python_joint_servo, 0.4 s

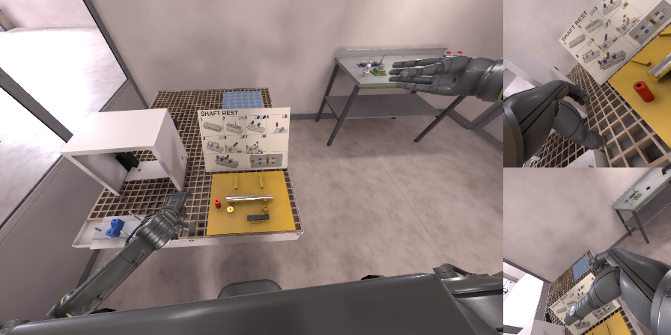R joints -1 67 42 123 -92 64 -85, 457 -345 1454, 48 85 -21, 82 -52 -24, 81, tips 13 -10 103, 18 89 104, 3 90 105, -11 90 102, -24 88 86. L joints -7 44 -29 127 -7 -57 52, 427 206 1015, 27 1 -96, -96 5 -27, 65, tips 12 0 105, 20 -78 105, 5 -78 105, -8 -34 56, -18 -33 50. Torso joints 936. Base. Camera 126 -8 1599, 61 -6 -79, -10 -99 0
right.servo_j([-0.014, 1.175, 0.729, 2.147, -1.598, 1.115, -1.480])
right.gripper.move(0.081)
right.move_thumb(0.013, -0.010, 0.103)
right.move_index(0.018, 0.089, 0.104)
right.move_middle(0.003, 0.090, 0.105)
right.move_ring(-0.011, 0.090, 0.102)
right.move_little(-0.024, 0.088, 0.086)
left.servo_j([-0.131, 0.769, -0.506, 2.211, -0.128, -0.996, 0.911])
left.gripper.move(0.065)
left.move_thumb(0.012, 0.000, 0.105)
left.move_index(0.020, -0.078, 0.105)
left.move_middle(0.005, -0.078, 0.105)
left.move_ring(-0.008, -0.034, 0.056)
left.move_little(-0.018, -0.033, 0.050)
torso.move(0.936)
base.move(0.000, 0.000, 0.000)

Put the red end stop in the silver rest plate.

right.servo_j([-0.015, 1.172, 0.732, 2.149, -1.598, 1.116, -1.481])
left.servo_j([0.197, 0.459, -0.679, 2.015, 0.047, -1.333, 0.740])
left.move_ring(-0.008, -0.034, 0.055)
